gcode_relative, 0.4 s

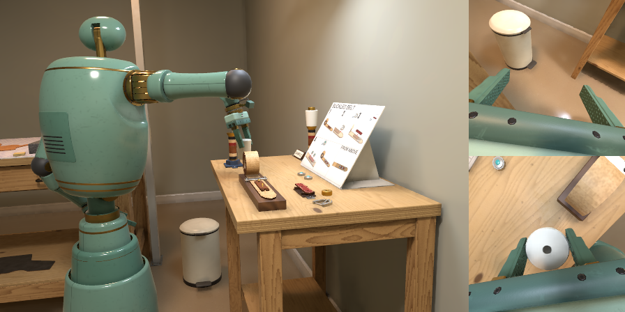R 374 -415 990, 3 -31 -95, -99 -10 1, 57. L 295 226 599, 81 -22 -54, -33 -94 -12, 110. Base. Camera -841 -1236 1201, 80 58 -17, 58 -81 -4

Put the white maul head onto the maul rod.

T1 G91 G1 X18.7 Y22.6 Z39.7 A0.0 B0.1 C15.5 S45.4
